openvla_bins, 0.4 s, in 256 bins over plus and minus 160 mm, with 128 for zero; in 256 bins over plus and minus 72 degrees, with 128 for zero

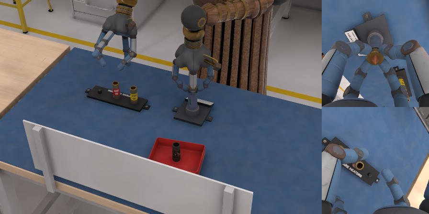R -176 -157 1938, -23 97 7, -92 -24 32, 46, tips 0 -33 179, 146 0 157, 0 33 178, -143 0 160. L 113 -71 1896, 3 76 65, -3 65 -76, 27, tips 0 24 178, 24 0 178, 0 -23 178, -23 0 178. Camera 1307, -3 -76 -65

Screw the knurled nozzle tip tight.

128 128 128 128 128 128 61 128 128 128 128 128 128 128 128 128 128 128 128 128 128 128 130 178 171 16 128 128 128 128 128 128 128 128 128 128 128 128
